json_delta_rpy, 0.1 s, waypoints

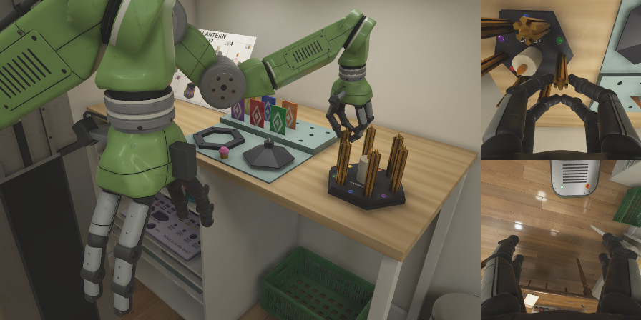R 363 -140 225, 0 0 -100, 0 100 0, 126, tips 18 -74 147, 18 74 147, -18 74 147, -18 -74 147. L 440 522 129, 6 18 -98, -96 29 -1, 17, tips 18 16 146, 18 -17 147, -18 -7 144, -18 6 144. Base. Camera 586 -384 501, -40 79 -46, 89 45 1

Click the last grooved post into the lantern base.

{"right": {"position": {"x": 0.0, "y": 0.2, "z": -0.1}, "rotation": {"roll": 0.0, "pitch": -0.1, "yaw": 0.0}}, "left": {"position": {"x": -0.2, "y": 0.1, "z": -1.7}, "rotation": {"roll": 0.2, "pitch": 0.0, "yaw": 0.0}, "grip": 0.15, "thumb": {"thumb_x": 0.0, "thumb_y": 0.2, "thumb_z": -1.0}, "index": {"index_x": 0.0, "index_y": -2.0, "index_z": -1.0}, "middle": {"middle_x": 0.0, "middle_y": -1.0, "middle_z": -1.0}, "ring": {"ring_x": 0.0, "ring_y": 1.0, "ring_z": -1.0}}, "base": {"forward": -0.1, "left": 0.0, "turn_left": -0.1}}
